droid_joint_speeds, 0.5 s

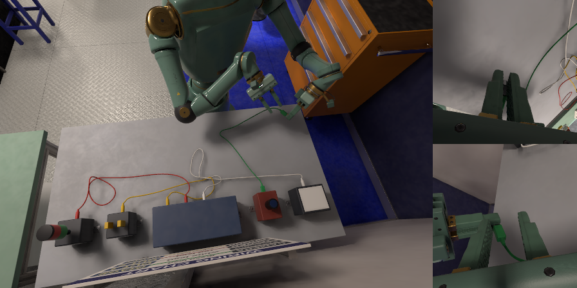R joints 64 16 -70 125 45 -119 -40, 506 14 167, 83 22 -51, -8 -86 -51, 33. L joints 58 20 -32 91 107 -114 -81, 559 74 117, 8 -60 -80, 27 -76 60, 7. Torso joints 275. Base. Camera 744 -452 840, -31 24 -92, 54 84 4

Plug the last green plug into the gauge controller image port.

[0.04, 0.05, -0.10, -0.14, -0.27, 0.53, -0.12, 0.70, -0.02, -0.16, 0.30, -0.42, 0.25, 0.07, -0.86, 1.00, 0.000, 0.000, 0.000, 0.000]
